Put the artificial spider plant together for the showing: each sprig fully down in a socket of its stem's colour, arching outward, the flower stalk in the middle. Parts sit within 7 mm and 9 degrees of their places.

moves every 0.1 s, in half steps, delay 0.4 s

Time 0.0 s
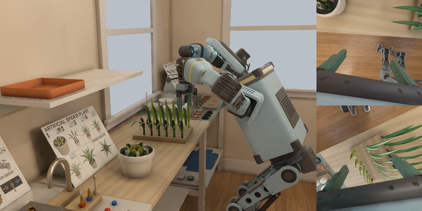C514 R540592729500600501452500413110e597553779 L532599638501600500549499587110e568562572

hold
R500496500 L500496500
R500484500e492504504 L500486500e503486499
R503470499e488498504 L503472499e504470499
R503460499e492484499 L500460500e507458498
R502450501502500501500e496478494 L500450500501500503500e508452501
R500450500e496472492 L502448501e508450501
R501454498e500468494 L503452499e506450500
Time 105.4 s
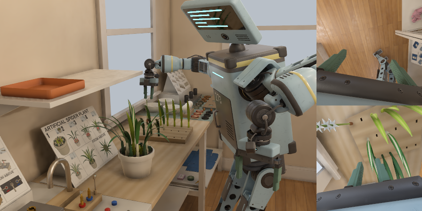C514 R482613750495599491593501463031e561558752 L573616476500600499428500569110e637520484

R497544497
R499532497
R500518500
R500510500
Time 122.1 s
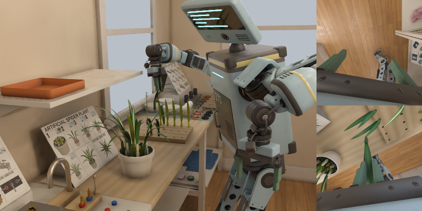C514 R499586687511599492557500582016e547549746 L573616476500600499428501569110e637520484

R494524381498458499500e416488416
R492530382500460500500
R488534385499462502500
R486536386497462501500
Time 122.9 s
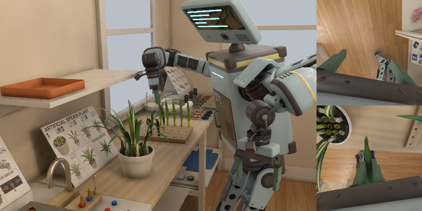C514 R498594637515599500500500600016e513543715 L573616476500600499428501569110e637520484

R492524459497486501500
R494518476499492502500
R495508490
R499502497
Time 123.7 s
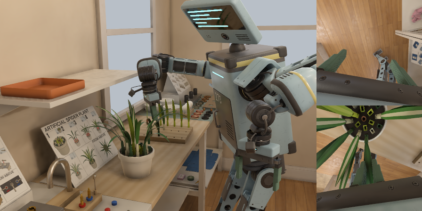C514 R495606611514599504470501595016e501548685 L573616476500600499428501569110e637520484

R500508500
R502516501
R501526503
R499532502
R498534499
R500532500
R500518500
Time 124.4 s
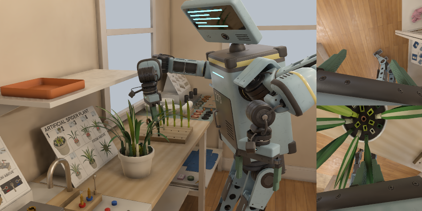C514 R495607611515599504470501595016e501549685 L573616476500600499428501569110e637520484

hold
hold
hold
R498506499500500500510
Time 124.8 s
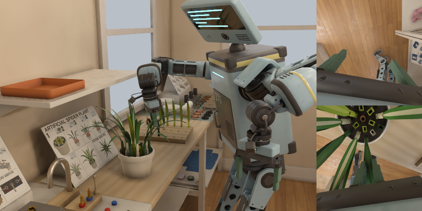C514 R495614611515599504470501595016e500553685 L573616476500600499428501569110e637520484

hold
hold
R500498500
R500490500
R498478499
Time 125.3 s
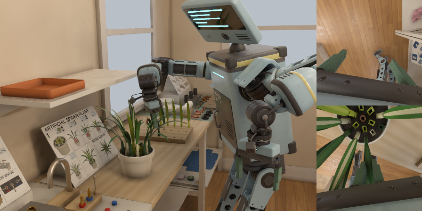C514 R495614611515599504470501595016e500553685 L573616476500600499428501569110e637520484

R494466504500502500500
R495456513500506500500
R500460534500518500500
R505476563500534500500
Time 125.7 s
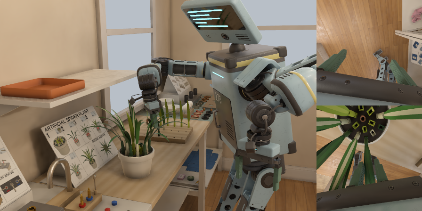C514 R495615611515599504470501595026e500553685 L573616476500600499428501569110e637520484

R509490593501548498500
R510498612501556498500
R512500619500562500500
R514500620501562503500e573498620
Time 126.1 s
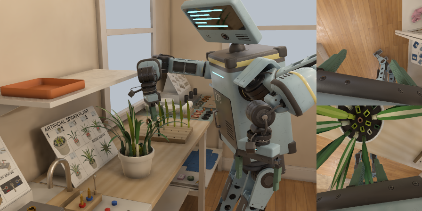C514 R494606615514599503477501597026e502549689 L573616476500600499428500569110e637520484

R513502622503562503500e583500611
R511504621503562503500e591508601
R511504623503560503500
R511504623503560503500
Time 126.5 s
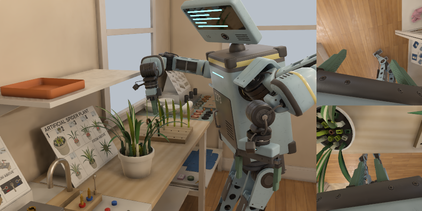C514 R496605638514599496518501598026e512549714 L573616476500600500428500569110e637520484

R511504623506560502505
R508504624506560502500
R509506622506560502500
R511506623506558500500
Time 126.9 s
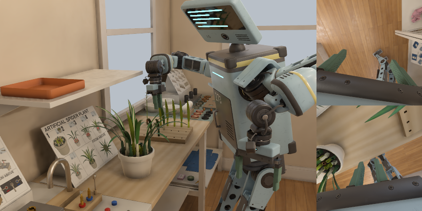C514 R499605665508599492561501579026e532550737 L573616476500600499428500569110e637520484

R510508625506558500500
R508508624506560500500
R509510620504558499500
R509510616503556499500e557514508
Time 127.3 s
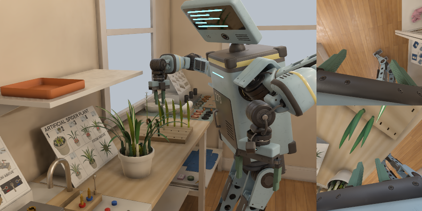C514 R501606692502600492590501543031e555555750 L573616476500600500428500569110e637520484

R507510603503550499500e543514505
R506510583502540501500e529512502
R503508561502528501500
R503508537500518500500
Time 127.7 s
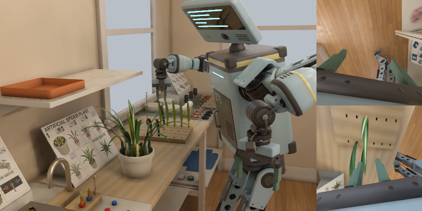C514 R503608720500600496600500498031e573559754 L573616476500600499428500569110e637520484

R501504520500510500500
R499502508
hold
hold
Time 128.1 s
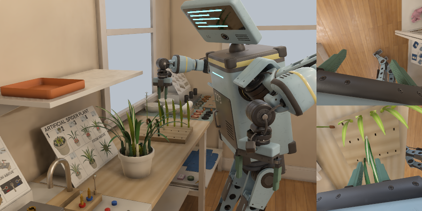C514 R504610739498600497594500467031e581561755 L573616476500600499428500569110e637520484

hold
R501514498502500501500
R501530498
R500548500502500501500
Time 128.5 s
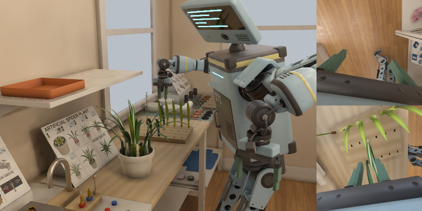C514 R504611742498600496593500463031e581561755 L573616476500600499428501569110e637520484

R498558499
R498560499
R498556499
R500544500
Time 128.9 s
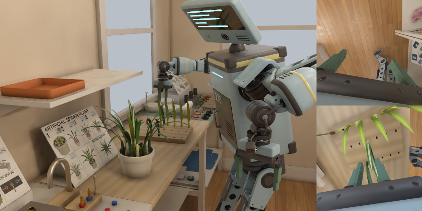C514 R504615741498600497593501463031e582561755 L573616476500600499428501569110e637520484

R500530500
R500518500
R500508500
R500504500
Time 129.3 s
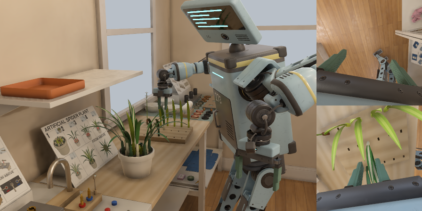C514 R504628741498600498593501463031e580561755 L573616476500600499428501569110e637520484

hold
hold
R500498500501500498492
hold
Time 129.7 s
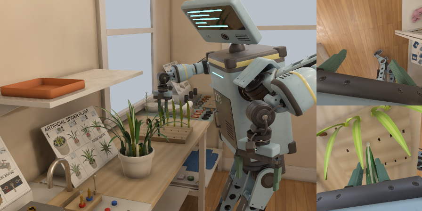C514 R504632741498600498593501463031e580561755 L573616476500600499428501569110e637520484

hold
R500500500500500500492
hold
R500500500500500500493
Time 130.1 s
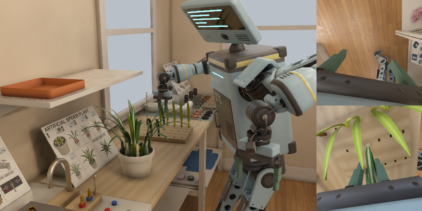C514 R504632741499600498593501463023e580561754 L573616476500600499428501569110e637520484

hold
hold
hold
R500494500
